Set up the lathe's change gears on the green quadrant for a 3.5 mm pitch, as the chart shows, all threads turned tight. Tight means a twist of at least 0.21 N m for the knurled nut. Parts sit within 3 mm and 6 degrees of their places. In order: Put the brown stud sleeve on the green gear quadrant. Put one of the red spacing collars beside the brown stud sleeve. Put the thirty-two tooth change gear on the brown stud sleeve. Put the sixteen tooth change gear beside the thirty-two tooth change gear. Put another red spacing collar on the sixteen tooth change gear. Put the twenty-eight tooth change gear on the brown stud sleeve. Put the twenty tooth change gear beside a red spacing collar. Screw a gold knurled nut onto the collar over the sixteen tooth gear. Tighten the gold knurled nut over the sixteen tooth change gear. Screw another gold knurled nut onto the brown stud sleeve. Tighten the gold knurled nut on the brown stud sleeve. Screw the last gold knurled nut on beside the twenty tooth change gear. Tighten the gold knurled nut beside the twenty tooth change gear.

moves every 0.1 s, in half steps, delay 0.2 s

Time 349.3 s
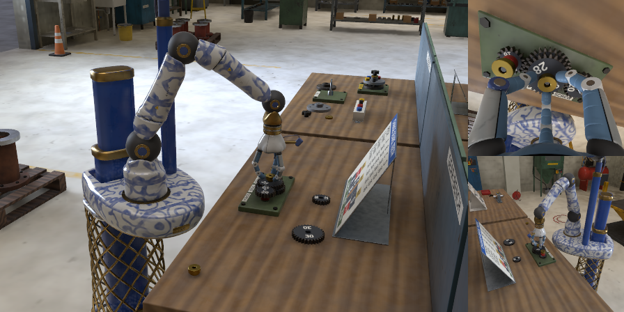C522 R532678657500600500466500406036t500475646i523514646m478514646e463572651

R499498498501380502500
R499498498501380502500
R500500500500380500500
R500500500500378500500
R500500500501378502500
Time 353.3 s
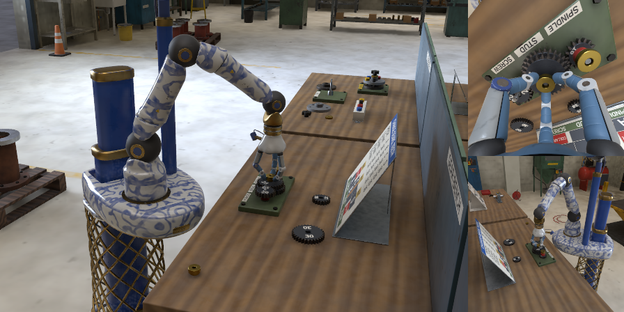C522 R533678657500600500600500506026t500478646i517510646m482511646e464573644

R498496501500620500500
R499496503500622500500
R499496503500620500500
R499496503500620500500
R498496504499620498500
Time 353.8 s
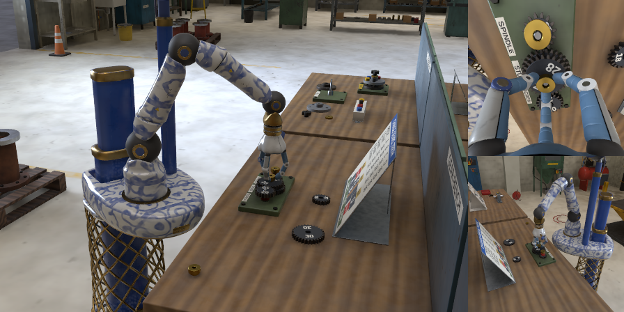C522 R533679657500600500549500413026t500479646i517511646m481511646e464572648

R498496504499622498500
R499496503500620500500
R499496503500620500500t500510495i485491492m513490492
R499496503499622498500t500504499i495497498m504496498
R499496503499612498500t500499500i500501500m499500500
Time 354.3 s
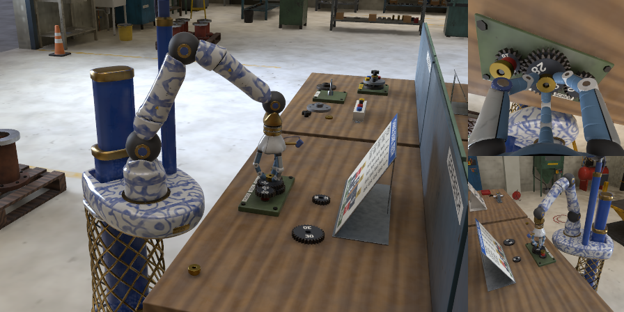C522 R533679657499600500443500418026t500479645i518511646m482511646e464572652

R499496503500570500500t500499500i500501500m498501500
R498498501500516500500t500498499i500501499m498501500
R500500500500452500500t500498500i500501499m497501500
R500500500500404500500t500497500i501502499m497502500
R500500500500384500500t500498500
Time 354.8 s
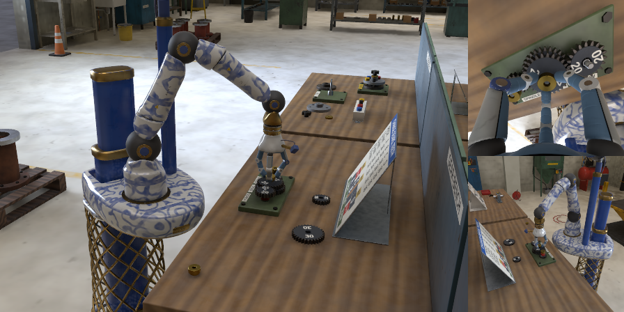C522 R532678657500600500407500462031t500477646i521512647m480512646e463572654

R500500500500380500500t500499500i501501500
R499500498501380502500t500499500i502501500m498501500
R499500498501378502500
R500500500500378500500t500498500
R500500500500380500500t500498501
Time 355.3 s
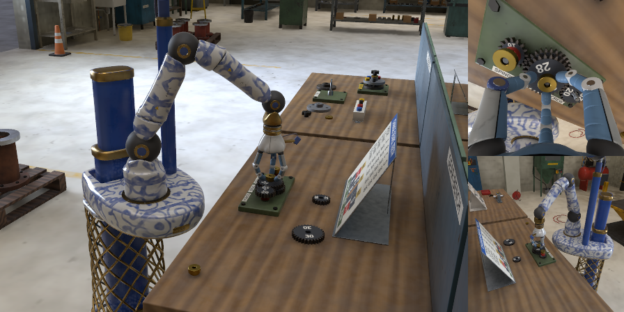C522 R532678657500600500489500401037t500474646i523514646m477514646e464572651

R500500500500380500500
R500498500501378502500
R499498498499380503500
R499500498500380500500
R500500500500380500500
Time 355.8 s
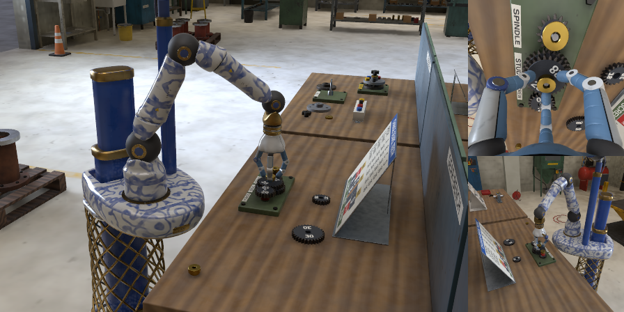C522 R532678657500600500585500448040t500472647i524515646m476514646e464572647

R500500500501380502500e502502492
R502500499501380502500
R500500500500380500500
R499500498500380500500
R500500500498380501500
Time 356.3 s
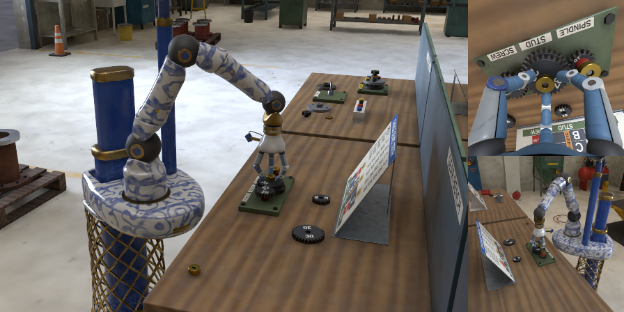C522 R533678657500600500584500554040t500472647i524515646m476514646e464573643

R500500500498380501500
R500500500501378502500
R500500500501378502500
R500500500501380502500
R499500498500380500500
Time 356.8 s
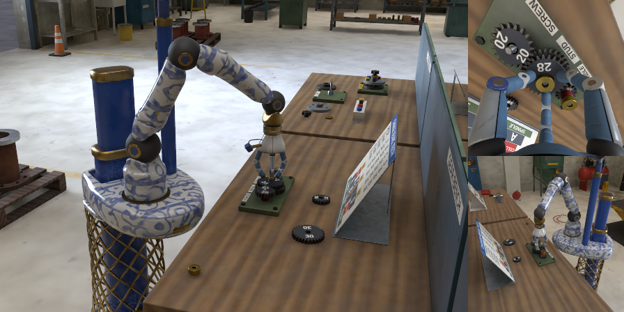C522 R533678657500600500488500599040t500472647i524515646m476514646e465574638

R499500498500380500500t500503500i499499500m502499500
R500500500498380501500t500505500i494496500m503498500
R500500500498388501500t500505500i493495501
R500500500501428502500t500505500i497498500m503498500
Rt500505500i499499500m503498500
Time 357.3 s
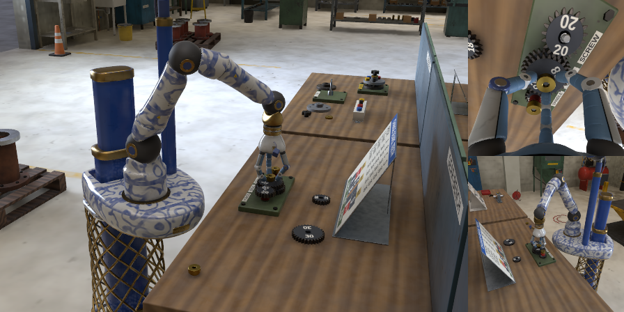C522 R533678657500600499406500533034t500476647i521513646m478513646e466575631

Rt500500499i501500500m503498501
Rt500501499i499499499m501499500
R498500501500508500500t500507497i491494496m507496497
R500500500499550498500t500514495i484490492m513492493
R500500500499594498500i485491493
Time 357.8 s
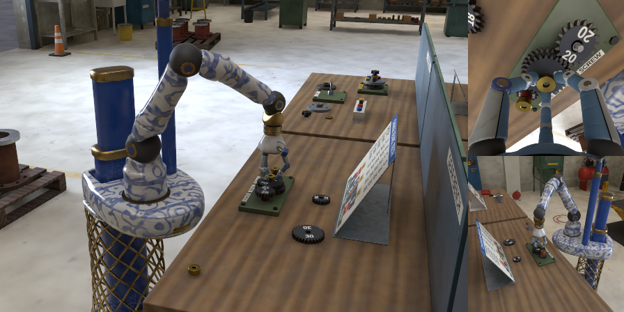C522 R533678657500600500401500513029t500477647i520512647m481511647e467577629

R498498501499616498500t500513495i484492492m513491493
R498498501500620500500t500515494i482491491m514490492
R498498501502620499500t500516493i481490490m516489491
R498498501501620497500t500517492i480489489m517489490
R498498501499620498500i481489489
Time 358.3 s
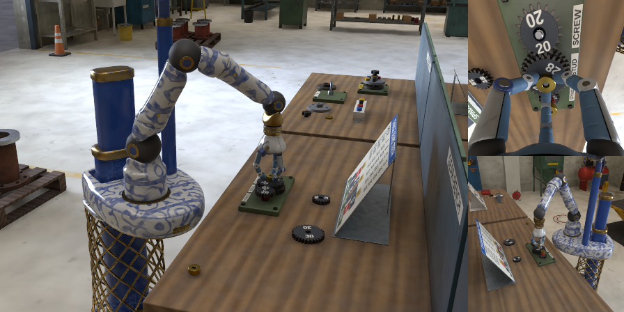C522 R533679657500600500450500586025t500479647i518510646m482510646e466575635

R501498502500622500500i482489490
R501498502500620500500
R498498501500620500500
R498498501499622498500
R499498503499622498500
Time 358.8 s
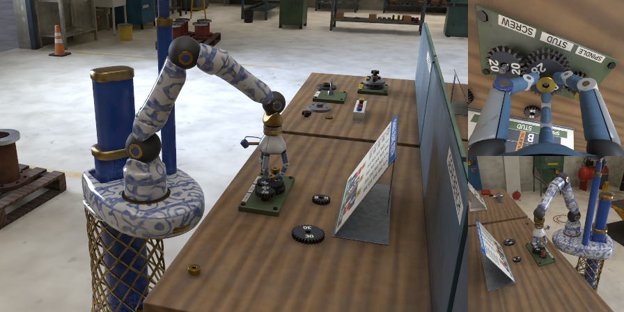C522 R533679657500600500556500583025t500479647i518510646m482510646e465573640

R499498503501622497500
R499498503501620497500
R498496501500620500500
R501496502500620500500
R499498503499620498500
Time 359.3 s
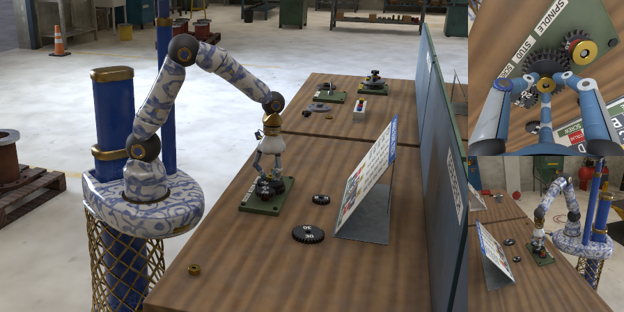C522 R532679657500600500599500485025t500480646i517511646m482511646e464573645

R499496503499620498500
R499496503500620500500
R498496501500622500500
R498496501499622498500
R498496501499620498500
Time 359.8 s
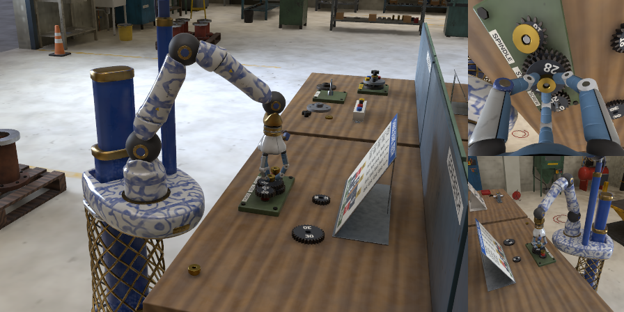C522 R533679657499600500530500405025t500480646i518511646m482511646e464573649

R498496501499620498500t500514493
R499496503500620500500t500511495i486491493m513490493
R499496503500620500500t500504499i495497498m504497498
R498496501500612500500t500499500i500501500m499500500
R498498501500570500500t500499500i500501500m498500500
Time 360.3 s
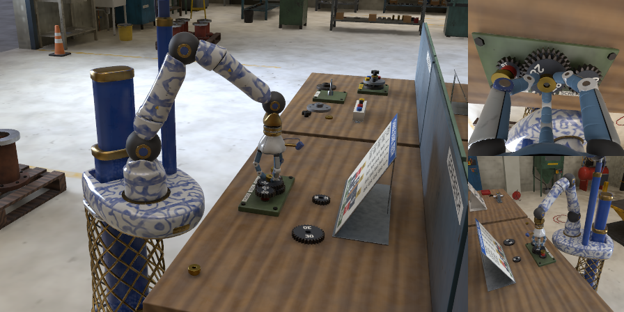C522 R533679657500600500427500432026t500480646i519511647m483512646e464572653

R498498501500518500500t500499499i500501499m497501500
R498498501500458500500t500498499i500502499
R500500500500412500500t500495499i502503499m496502500
R499500498500392500500t500494500i503502499
R499500498500390500500m497501501
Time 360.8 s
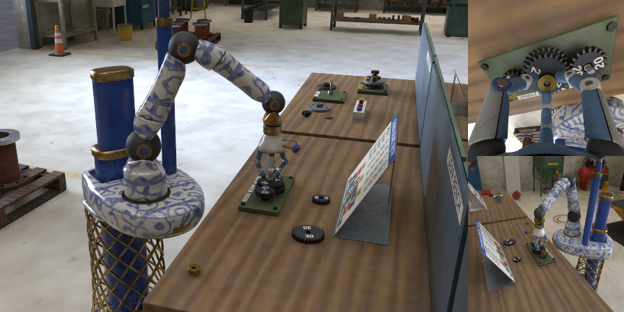C522 R532679657500600500415500447032t500477646i522514647m480513646e463572654

R499500498500390500500t500498501
R502500499500388500500i501499501
R502500499500390500500i500499501m499500500
R500498500500390500500
R498500501501390502500
